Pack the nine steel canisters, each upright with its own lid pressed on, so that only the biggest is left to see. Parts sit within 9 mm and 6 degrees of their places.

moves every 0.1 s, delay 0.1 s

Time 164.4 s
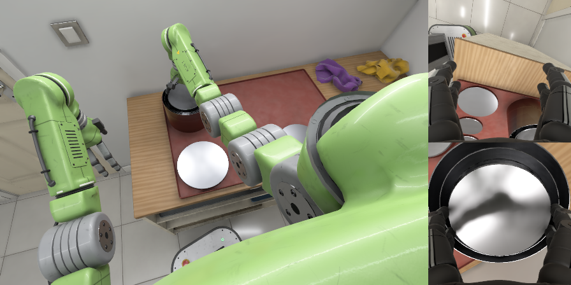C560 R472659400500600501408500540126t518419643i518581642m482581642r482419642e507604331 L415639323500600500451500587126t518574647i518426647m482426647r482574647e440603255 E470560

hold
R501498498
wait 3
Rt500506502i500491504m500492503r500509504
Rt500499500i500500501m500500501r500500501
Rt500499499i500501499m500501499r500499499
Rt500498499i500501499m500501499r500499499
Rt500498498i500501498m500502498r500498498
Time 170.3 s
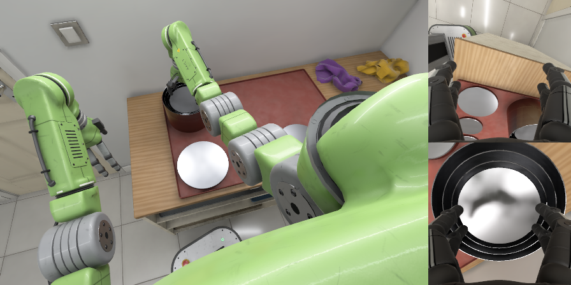C560 R472657400500600500408500540110t519437647i518563647m482563647r482437647e507604332 L415639323500600500451500587126t518574647i518426647m482426647r482574647e440603255 E470560

R501502499
R502506499
R501507499
R501507499501500499500
R501508498
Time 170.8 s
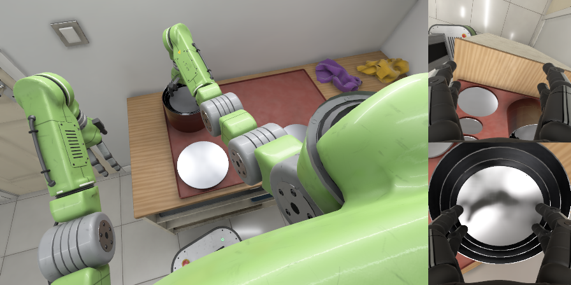C560 R473659401500600499408500540110t519437647i518563647m482563647r482437647e507604332 L415639323500600500451500587126t518574647i518426647m482426647r482574647e440603255 E470560

R501509497
R501510496
R502513496499500500500
R502517496
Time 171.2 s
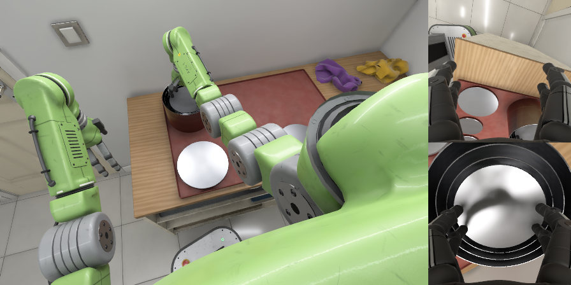C560 R472661401500600501408500540110t518437647i518563646m482563647r482437646e507605332 L415639324500600500451500587126t518574647i518426647m482426647r482574647e440603256 E470560

R502520495r500501500
Rt500501500m500501500
Rt500502500r500502501
hold
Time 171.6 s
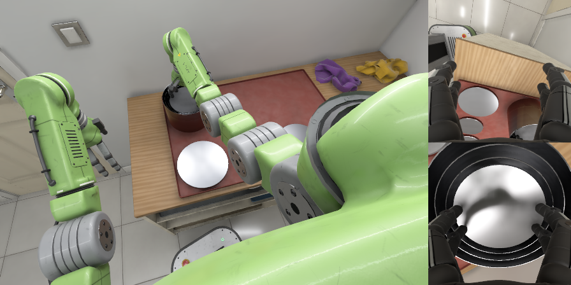C560 R472662402500600501408499540111t518436646i518563646m482562647r482436646e507605333 L415639324500600500451500587126t518574647i518426647m482426647r482574647e439604257 E470560

R503519495i500501501
R503518495
R502513496t500503501r500503502
R501505497m500501500
R501491498
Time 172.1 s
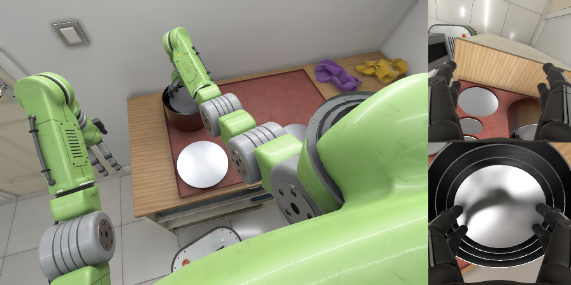C560 R472661402500600501408500540109t518438647i518563647m482563647r482437647e507605333 L415639324500600500451500587126t518574647i518426647m482426647r482574647e439604257 E470560

R500477499t500501500
R500471499t500499500r500500499
R501478497i500499500m500499500r500499499
R501489496
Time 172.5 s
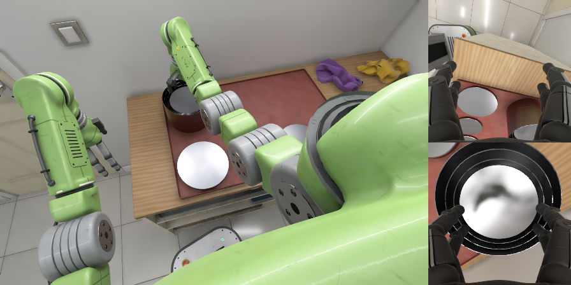C560 R473654400500600500408500540109t518438647i518564647m482564647r482439647e507603331 L415639323500600499451501587126t518574647i518426647m482426647r482574647e440603255 E470560

R501495498t500499500
Rr500499500
hold
R500500499
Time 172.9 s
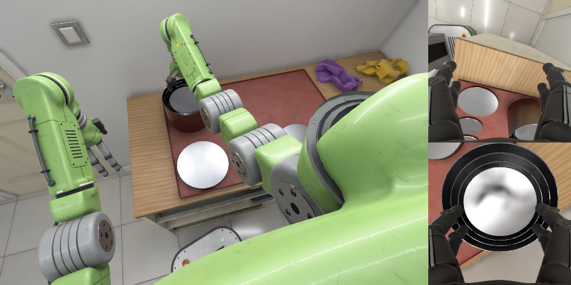C560 R473652401500600500408500540110t518437647i518563647m482563647r482437647e507602332 L415639323500600500451500587126t518574647i518426647m482426647r482574647e440603255 E470560

hold
B500499499
B500494491
B500483475
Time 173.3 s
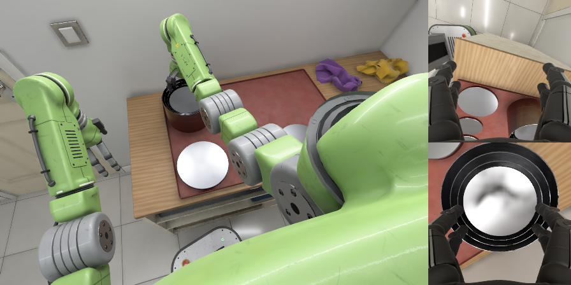C560 R473652401500600500408500540110t518437647i518563647m482563647r482437647e508602333 L416639324500600500451500587126t518574647i518426647m482426647r482574647e441603256 E470560

B501472458
B500462444
B500456436
B499455434
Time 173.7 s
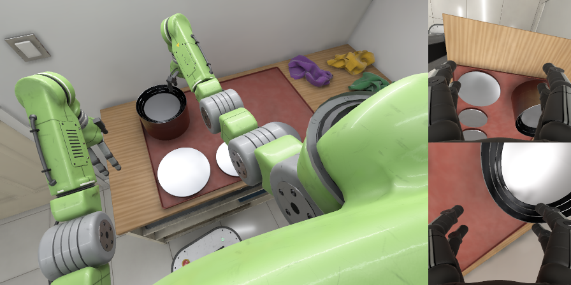C560 R474652401501600500408501540110t518437647i518563647m482563647r482437647e505602332 L417639324501600500451501587126t518574647i518426647m482426647r482574647e440603253 E470560

B500458437
B500464446
B500473459
B499485476
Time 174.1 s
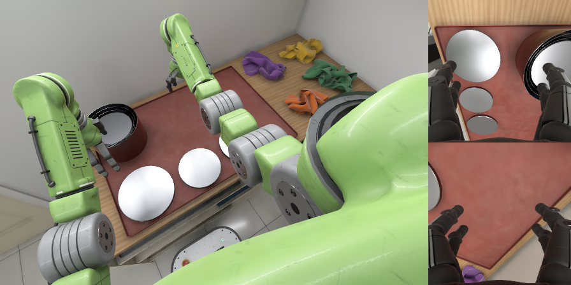C560 R471652400499600500408500540110t518437647i518563647m482563647r482437647e504602330 L414639322500600499451500587126t518574647i518426647m482426647r482574647e438603253 E470560

hold
hold
hold
hold
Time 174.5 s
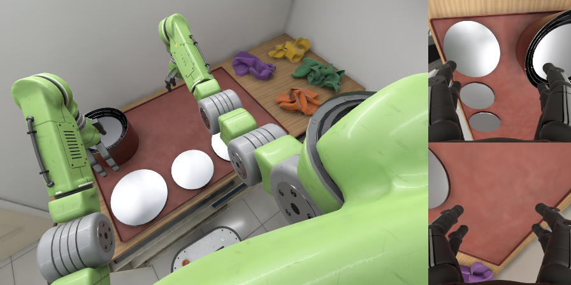C560 R472652401500600500408500540110t518437647i518563647m482563647r482437647e507602333 L415639323500600500451500587126t518574647i518426647m482426647r482574647e440603256 E470560

hold
hold
hold
hold
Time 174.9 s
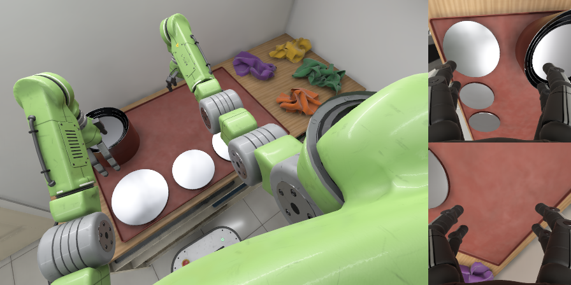C560 R472652400500600500408500540110t518437647i518563647m482563647r482437647e506602332 L415639323500600499451500587126t518574647i518426647m482426647r482574647e439603255 E470560

hold
hold
hold
Rt500499500i500502500m500502500r500499500
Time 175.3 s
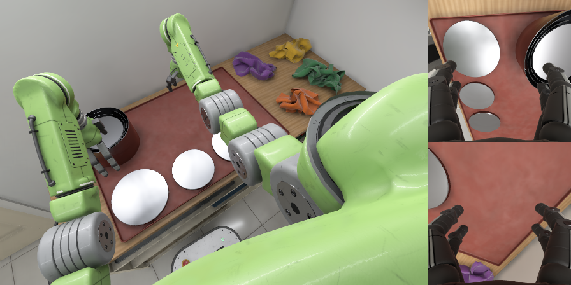C560 R473652401500600500408500540110t518437647i518563647m482563647r482437647e507602332 L415639323500600500451500587126t518574647i518426647m482426647r482574647e440603255 E470560

Rt500495500i500505500m500505500r500495500
Rt500493500i500509500m500509500r500492500
Rt500492500i500509499r500492500
Rm500506500r500494500
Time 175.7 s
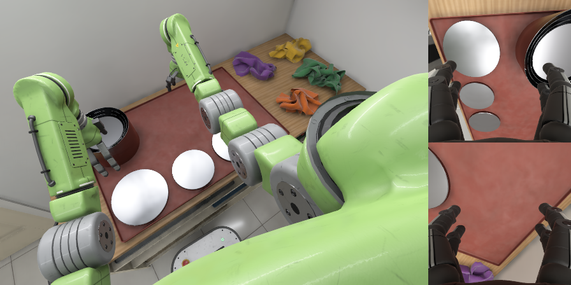C560 R473652401500600500408500540123t518431647i518570647m482570646r482430647e507602332 L415639323500600500451500587126t518574647i518426647m482426647r482574647e440603255 E470560

Rt500496500i500502500
hold
hold
R503500495500497500500t500503500i500497500m500497500r500502500 L503500498t500498500i500502500m500502500r500498500
R504502492500493500500t500509500i500492500m500492500r500508500 L505501498t500492500i500508500m500508500r500492500
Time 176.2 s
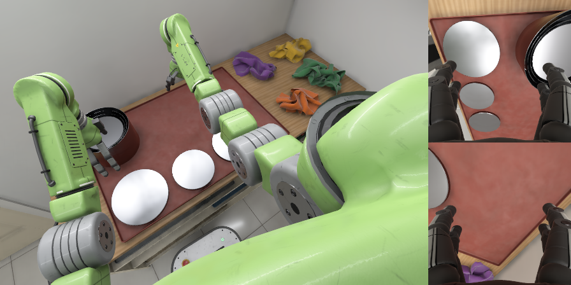C560 R473652400500600500408500540126t519426647i518574647m482574646r482426647e507602332 L415639323500600500451500587126t518574647i518426647m482426647r482574647e440603255 E470560

R505503490500490500500t500512500i500488500m500488500r500512500 L505502497500499500500t500488500i500512500m500512500r500488500
R506504488500489500500t500510500i500489500m500488500r500511500 L505502497t500489500i500511500m500511500r500489500
R507505485500486500500t500508500i500491500m500490500r500510500 L507503497t500492500i500510500m500510500r500490500
R508507483500484500500t500506500i500496500m500496500r500504500 L510504497500499500500t500494500i500504500m500504500r500496500
